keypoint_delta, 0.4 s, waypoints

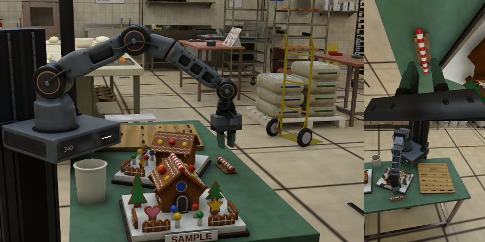R 158 462 1517, 3 100 -2, -94 2 -34, 26. Base. Camera 559, 0 25 97, 100 -1 0

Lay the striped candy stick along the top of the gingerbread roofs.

R506545507494502505493500509 B500500500
